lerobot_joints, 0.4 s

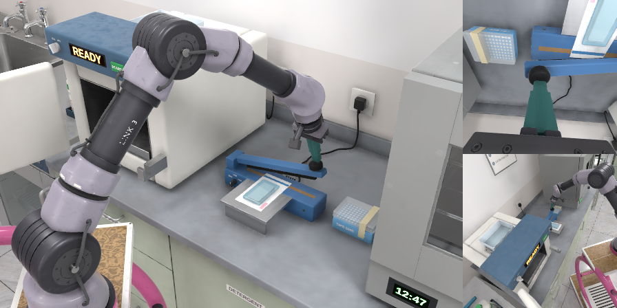R joints -35 37 -9 90 10 38 -40, 831 278 193, 27 26 -92, -70 71 -1, 0. Camera 471 -835 961, 10 83 -55, 99 -12 -1
{"j1.pos": -35.5, "j2.pos": 36.7, "j3.pos": -8.6, "j4.pos": 90.1, "j5.pos": 9.7, "j6.pos": 38.4, "j7.pos": -39.8, "grip.pos": 0}

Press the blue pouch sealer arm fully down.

{"j1.pos": -40.8, "j2.pos": 31.3, "j3.pos": -11.2, "j4.pos": 87.7, "j5.pos": 3.7, "j6.pos": 47.3, "j7.pos": -35.3, "grip.pos": 0}
